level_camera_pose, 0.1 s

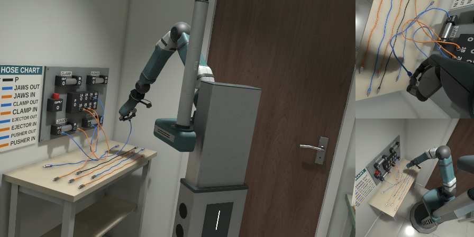R -216 388 1943, 11 67 74, -83 47 -31, 0, tips 20 35 107, 19 58 108, 6 35 76. Base. Camera 602, 3 18 98, 99 -15 0
R446597736511567574417547469000t500500500i500500500m500500500 B500500500

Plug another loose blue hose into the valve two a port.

R446604745514568572410540480000t501520486i504481487
